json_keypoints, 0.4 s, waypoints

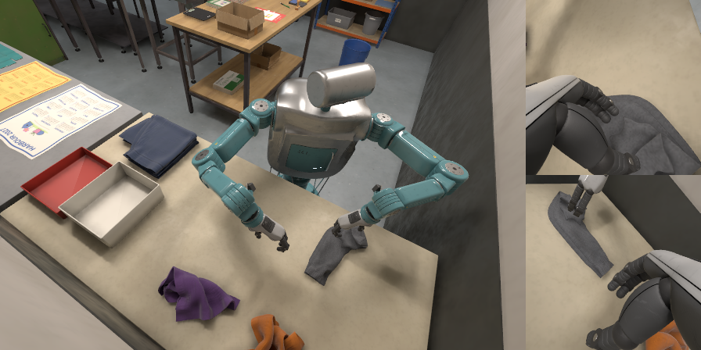R 601 -158 931, 0 0 -100, 32 95 0, 60, tips 15 9 125, 21 84 126, 4 84 125. L 501 135 871, -4 33 -94, -12 93 34, 59, tips 15 -10 125, 21 -84 125, 4 -84 125. Base. Camera 928 -207 1684, -62 0 -79, -9 99 7
{"right": {"points": [601.7, -158.2, 1051.3, 588.3, -195.7, 931.3, 613.8, -120.2, 931.3], "thumb": [14.7, 9.2, 124.7], "index": [21.5, 83.7, 125.8], "middle": [3.7, 83.9, 125.3]}, "left": {"points": [506.1, 95.5, 983.9, 496.6, 172.3, 884.1, 505.9, 98.7, 857.6], "thumb": [14.8, -10.0, 124.6], "index": [21.4, -83.8, 125.4], "middle": [4.1, -83.7, 125.4]}, "base": [0.0, 0.0, 0.000]}

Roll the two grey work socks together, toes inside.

{"right": {"points": [601.7, -158.2, 1051.3, 588.3, -196.0, 931.3, 613.9, -120.1, 931.3], "thumb": [14.7, 9.5, 124.7], "index": [21.4, 83.2, 125.8], "middle": [3.8, 83.4, 125.3]}, "left": {"points": [503.5, 120.0, 994.7, 495.6, 182.2, 882.9, 506.7, 93.6, 869.2], "thumb": [14.7, -2.2, 124.6], "index": [21.4, -91.3, 125.4], "middle": [4.0, -91.2, 125.5]}, "base": [0.0, -0.2, 0.000]}
